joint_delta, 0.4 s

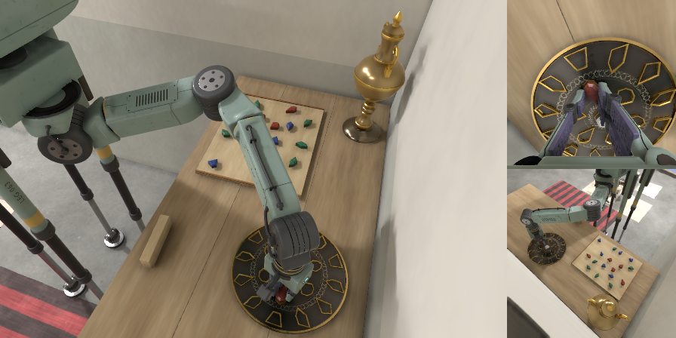R joints -38 104 100 86 -105 -81 -120, 800 -43 29, 1 0 -100, -96 27 -1, 21. Torso joints 602. Base. Camera 862 -341 794, -28 59 -76, 90 43 0

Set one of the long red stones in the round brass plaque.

R505500500492496492504515
